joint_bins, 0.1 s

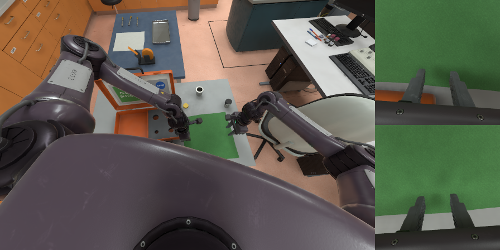R joints 53 35 -75 82 -74 -16 13, 448 -127 824, -9 19 -98, 90 44 0, 37. L joints 81 37 -125 114 -41 -24 93, 343 92 824, 9 -19 -98, -90 -44 0, 37. Torso joints 810. Base. Head 18 65. Camera 113 18 1498, 40 13 -91, 31 -95 0

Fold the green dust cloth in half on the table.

126 126 127 123 132 128 124 86 125 127 127 124 132 128 125 85 128 128 128 128 128 128
